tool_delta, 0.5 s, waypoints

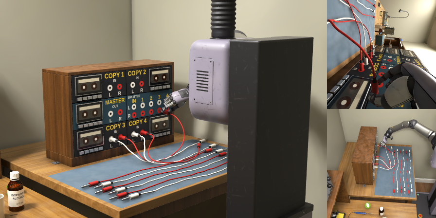R 10 385 1943, -64 67 36, -63 -21 -74, 15, tips 13 20 105, 12 59 105, 5 37 62, -8 34 55. Base. Camera 1334, 0 19 98, 100 0 0

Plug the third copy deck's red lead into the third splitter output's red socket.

R521503486508500509501t500500500i500500500m500500500r500500500 B500500500
